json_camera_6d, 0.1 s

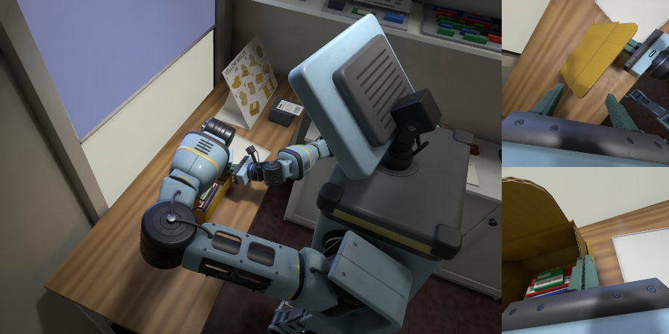R -105 1 1186, -87 -11 47, 43 -62 65, 2. L -133 15 967, -24 46 86, 97 14 20, 76. Base. Camera 987, 8 -67 -74
{"right": {"position": [-0.105, 0.001, 1.186], "rotation": [-0.226, -0.775, -0.591, 0.430, -0.624, 0.653], "gripper": 0.002}, "left": {"position": [-0.133, 0.015, 0.967], "rotation": [0.032, -0.878, 0.478, 0.969, 0.144, 0.200], "gripper": 0.076}, "base": [0.000, 0.000, 0.000]}

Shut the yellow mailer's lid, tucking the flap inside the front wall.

{"right": {"position": [-0.106, 0.001, 1.186], "rotation": [-0.227, -0.775, -0.590, 0.431, -0.623, 0.652], "gripper": 0.000}, "left": {"position": [-0.152, -0.014, 0.986], "rotation": [0.196, -0.791, 0.580, 0.965, 0.261, 0.030], "gripper": 0.076}, "base": [0.000, 0.000, 0.000]}
